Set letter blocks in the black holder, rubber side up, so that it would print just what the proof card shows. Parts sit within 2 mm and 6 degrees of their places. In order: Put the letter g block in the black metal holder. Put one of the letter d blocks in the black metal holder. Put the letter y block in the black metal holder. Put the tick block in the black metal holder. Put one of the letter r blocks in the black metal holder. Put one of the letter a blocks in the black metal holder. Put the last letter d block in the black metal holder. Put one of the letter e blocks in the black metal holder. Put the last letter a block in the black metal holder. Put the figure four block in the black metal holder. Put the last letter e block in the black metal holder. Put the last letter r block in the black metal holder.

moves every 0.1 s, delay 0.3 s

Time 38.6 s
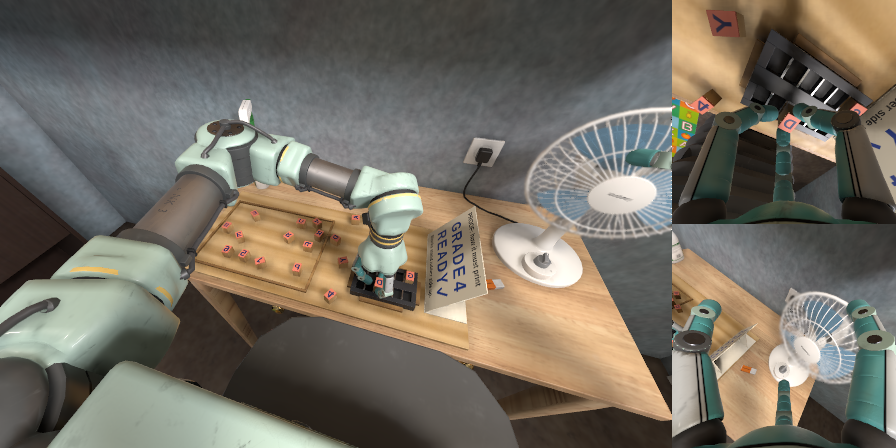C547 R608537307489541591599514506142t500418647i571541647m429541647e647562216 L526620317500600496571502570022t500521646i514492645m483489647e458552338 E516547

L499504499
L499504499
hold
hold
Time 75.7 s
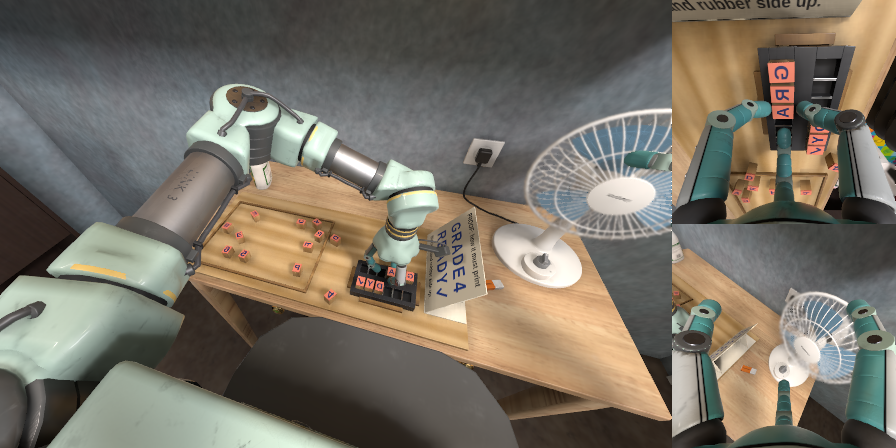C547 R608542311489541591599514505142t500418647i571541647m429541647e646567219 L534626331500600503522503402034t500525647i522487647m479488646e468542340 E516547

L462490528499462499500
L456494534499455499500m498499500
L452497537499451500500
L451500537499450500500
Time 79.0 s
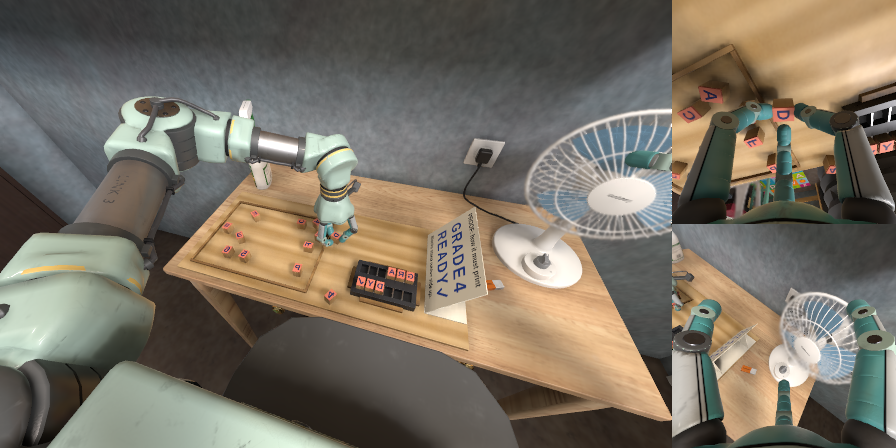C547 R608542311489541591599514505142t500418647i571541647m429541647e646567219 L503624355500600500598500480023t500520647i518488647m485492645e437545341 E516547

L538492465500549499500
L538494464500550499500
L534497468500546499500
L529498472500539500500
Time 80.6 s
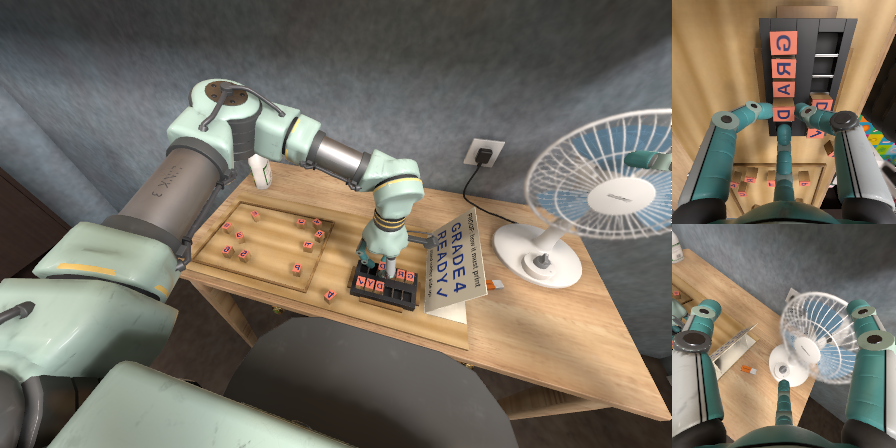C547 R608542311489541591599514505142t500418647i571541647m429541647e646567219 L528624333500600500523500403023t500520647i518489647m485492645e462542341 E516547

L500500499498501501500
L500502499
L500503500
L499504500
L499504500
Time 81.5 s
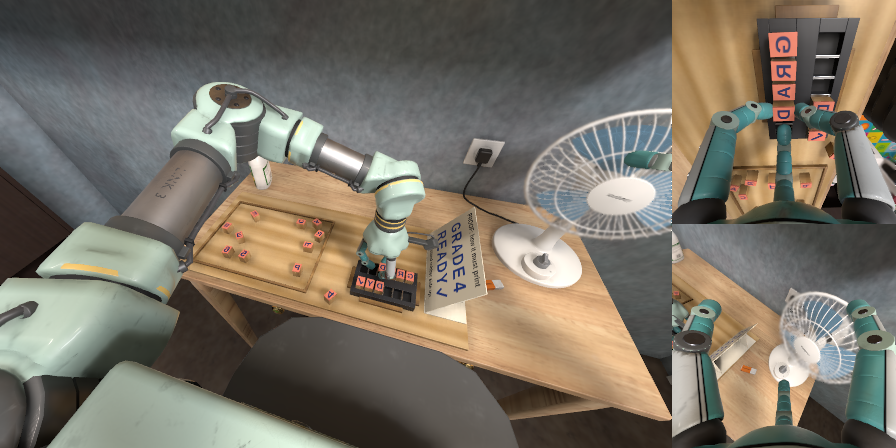C547 R608542311489541591599514505142t500418647i571541647m429541647e646567219 L529626333499600498522498403023t500520647i518489647m485492645e463543341 E516547

L499501499
L499503499t500497499i498503499
Lt500499500i499501500
Lt500501500i501500500m499500500
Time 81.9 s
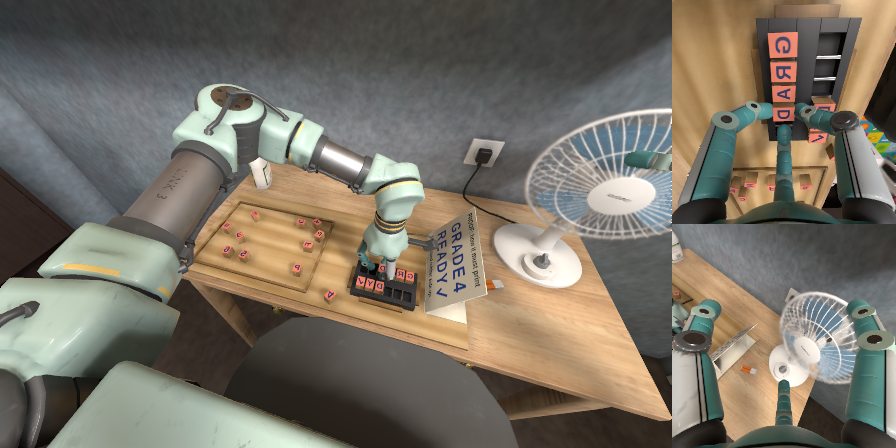C547 R608542311489541591599514505142t500418647i571541647m429541647e646567219 L529627333499600498522499403023t500520647i518489647m485492645e463544341 E516547

Lt500502500i502499500m498499500
Lt500504499i503499499m496498500
Lt500503500i503499500
Lt500503500i502499500m497498501
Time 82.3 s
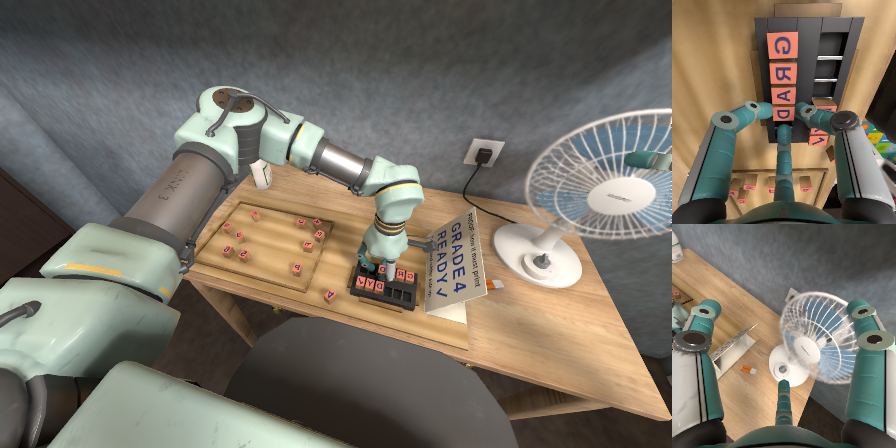C547 R608542311489541591599514505142t500418647i571541647m429541647e646567219 L529628333499600498522498403025t500522647i519488647m485492645e463544341 E516547

Lt500501500m497498501
hold
Lm498498501
hold
L498495499
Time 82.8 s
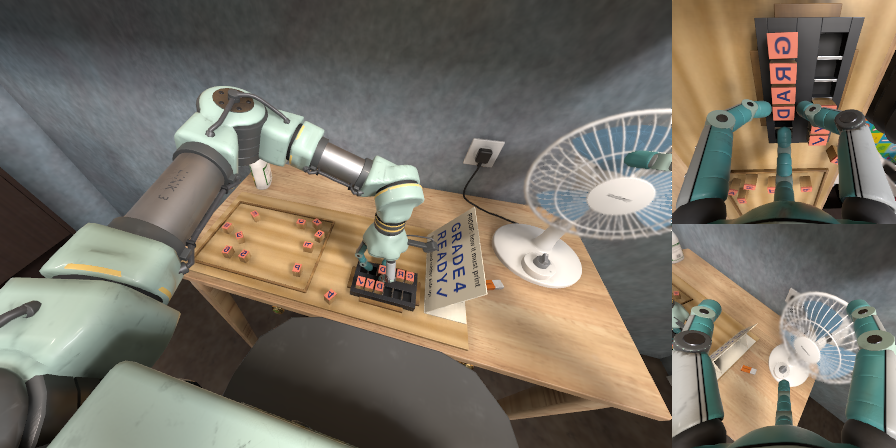C547 R608542311489541591599514505142t500418647i571541647m429541647e646567219 L529628333499600498522499403034t500525647i522487647m479488646e463544341 E516547

L497490500500499500500
L491484503500497500500m499500500
L484480508500495500500
L472480514500492500500
L462482520500489500500t500501500i501500500m498499500
L449487526500485500500
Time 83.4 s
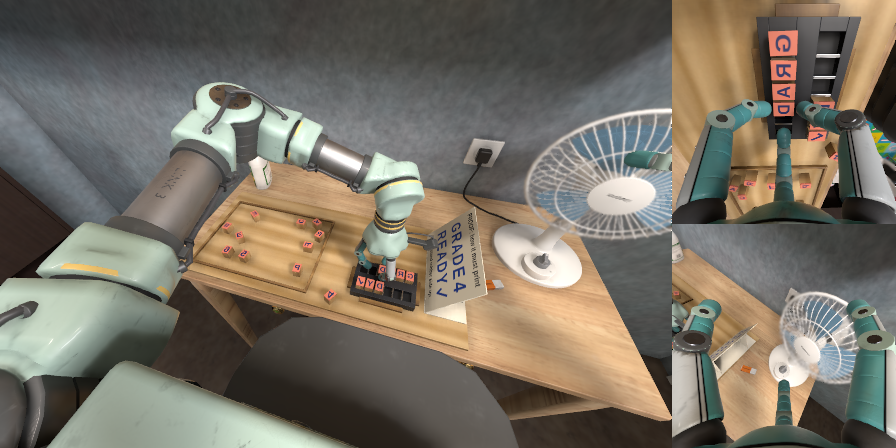C547 R608542311489541591599514505142t500418647i571541647m429541647e646567219 L527625333499600498524499403034t500525647i522487647m479488647e460542341 E516547

L441490531500482500500t500501500m499499500
L435492534501480501500
L433494535501480501500
L433495535501480501500
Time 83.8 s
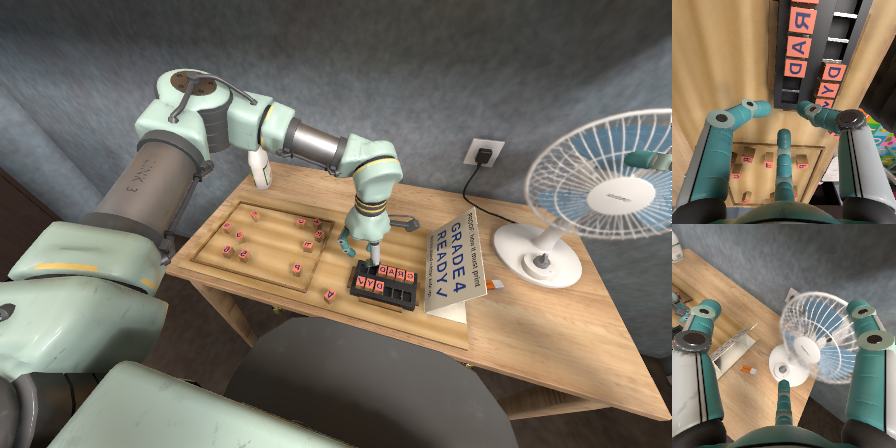C547 R608542311489541591599514505142t500418647i571541647m429541647e646567219 L514619341500600498537499407036t500526647i523487647m477487647e445538341 E516547

L433496535501480500500
L433498535500480500500
L433499535501480500500
L433501535501480500500
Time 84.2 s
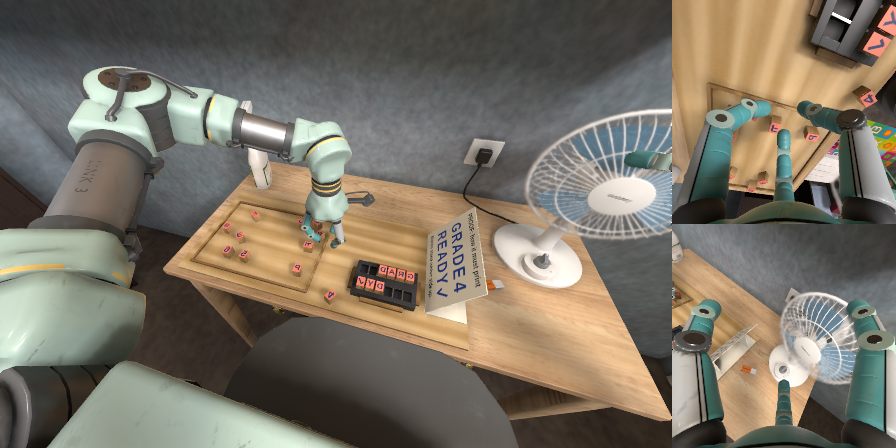C547 R608542311489541591599514505142t500418647i571541647m429541647e646567219 L492617353499600499558499418037t500526647i523487647m477487647e425538337 E516547

L434501535501480500500
L434503535501480500500
L435504534500480500500
L441506531501482500500
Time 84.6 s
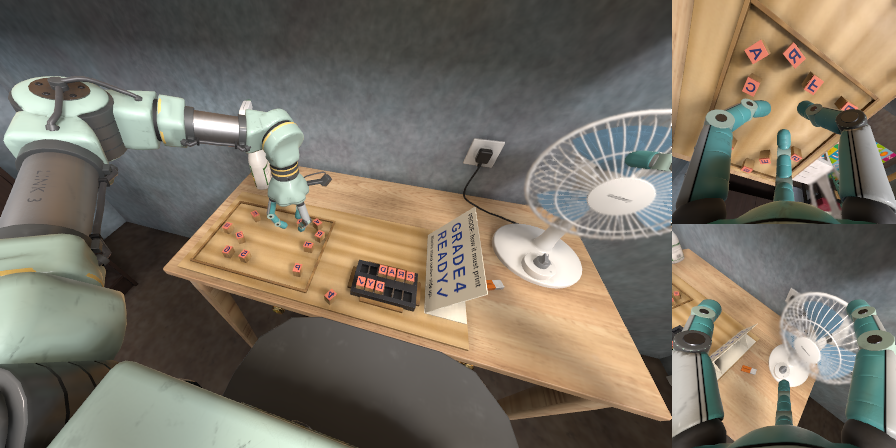C547 R608542311489541591599514505142t500418647i571541647m429541647e646567219 L470618365500600500575500434037t500526647i523487647m477487647e409540331 E516547

L449507526500484500500
L461509520501488501500
L471510514501491501500
L483508508
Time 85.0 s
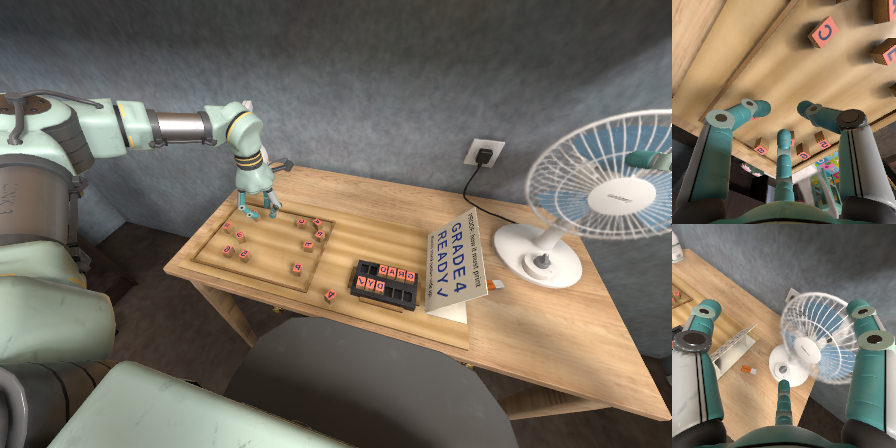C547 R608542311489541591599514505142t500418647i571541647m429541647e646567219 L449619377501600500588499453037t500526647i523487647m477487647e401543326 E516547

hold
hold
L500499499500500500500
hold
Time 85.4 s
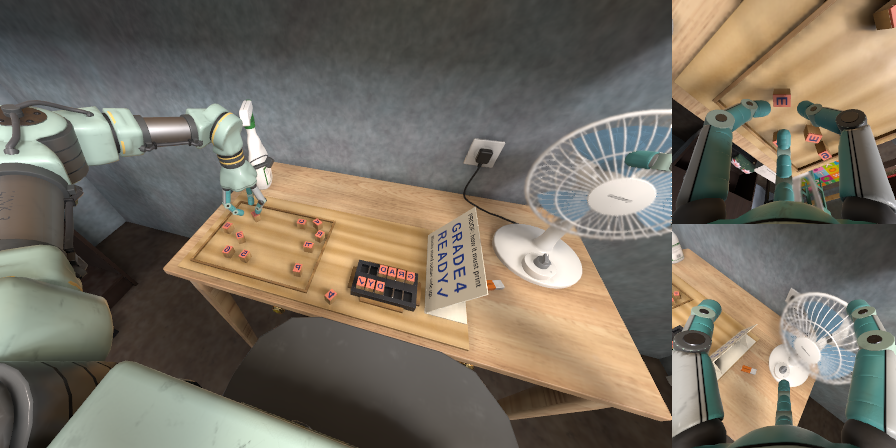C547 R608542311489541591599514505142t500418647i571541647m429541647e647567219 L439623382500600500593500462037t500526647i523487647m477487647e400545326 E516547

hold
hold
hold
L500498499
L501498499
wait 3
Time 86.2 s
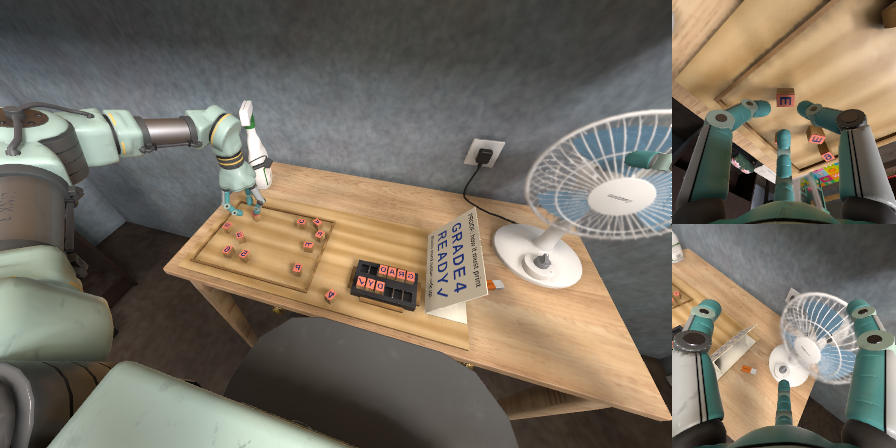C547 R608542311489541591599514505142t500418647i571541647m429541647e646567219 L439623382500600500593500462037t500526647i523487647m477487647e400545326 E516547

L500504499
L500510499
L500515499
L500516499
L500513499
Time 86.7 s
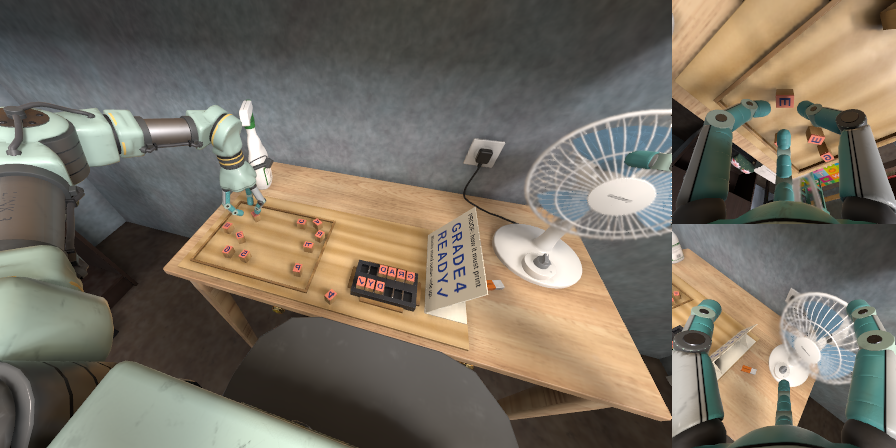C547 R608542311489541591599514505142t500418647i571541647m429541647e646567219 L440624382500600500593500462037t500526647i523487647m477487647e400546326 E516547

L500510499t500496500i496502500m504502500
Lt500495500i495502500m504503500
L500502499t500495500i495503500m504503500
Lt500495500i496503500m505503500
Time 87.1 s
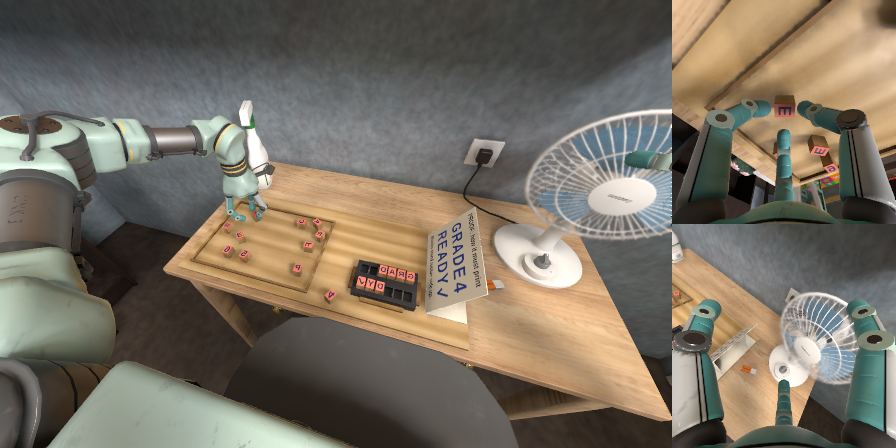C547 R608542311489541591599514505142t500418647i571541647m429541647e646567219 L440630382500600500593500462035t500525647i522487647m478487647e401548327 E516547

Lt500497498i496502498m504502498
Li496503497
L499498499t500495498i494504497m504502498
L499494499i496505498
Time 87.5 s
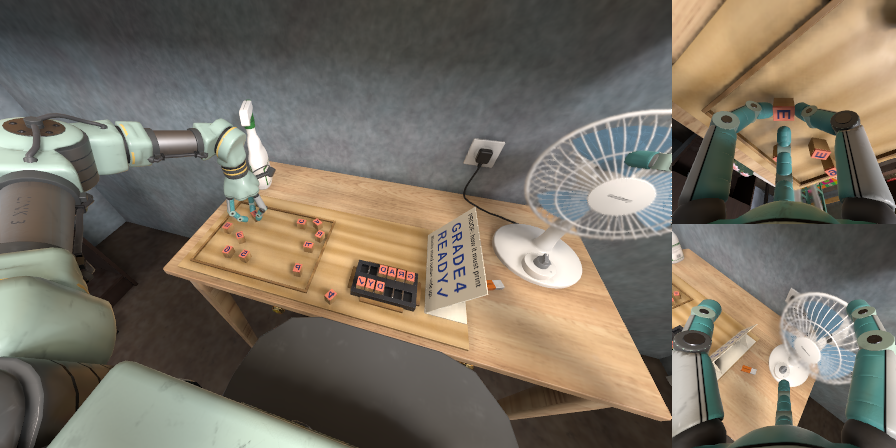C547 R608542311489541591599514505142t500418647i571541647m429541647e646567219 L440630382500600500593500462025t500521647i518489647m483490647e401549327 E516547

L501488498
L508479495500502500500
L517472490500505500500
L529473483500510500500
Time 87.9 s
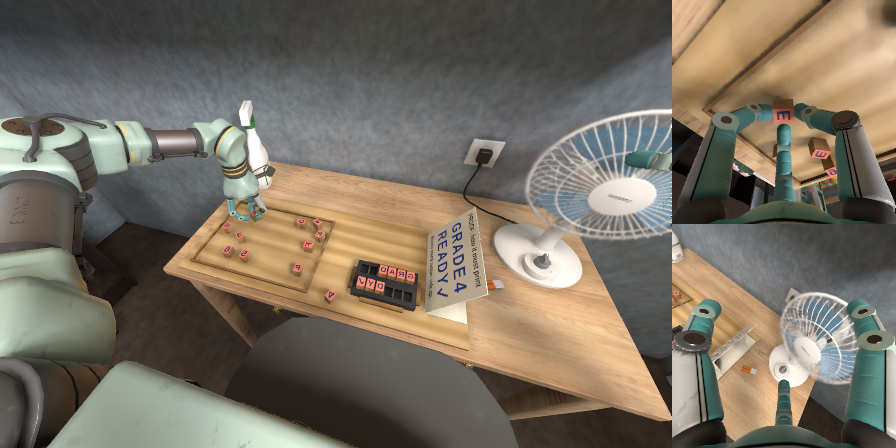C547 R608542311489541591599514505142t500418647i571541647m429541647e647567219 L440629382500600500593500462022t500520646i517488646m487492645e401548327 E516547

L540478476500513500500
L552484469500517500500
L562488464500520500500
L568490461500522500500
